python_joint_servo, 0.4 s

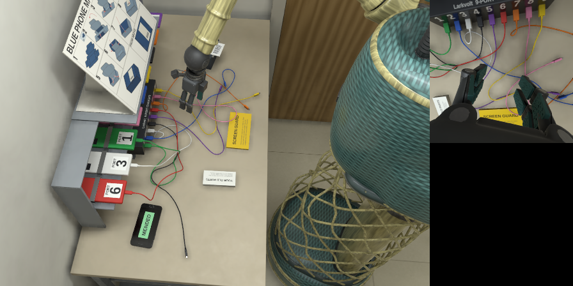R joints 120 2 32 104 -64 -28 77, 697 58 132, 10 8 -99, -4 -100 -9, 66. Torso joints 818. Base. Camera 182 882 1396, 24 -47 -85, -89 -45 0
arm.servo_j([2.088, 0.029, 0.561, 1.811, -1.122, -0.487, 1.337])
arm.gripper.move(0.066)
torso.move(0.818)
base.move(0.000, 0.000, 0.000)

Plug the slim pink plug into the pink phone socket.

arm.servo_j([2.083, -0.015, 0.417, 1.755, -1.010, -0.495, 1.638])
base.move(0.000, 0.000, 0.001)
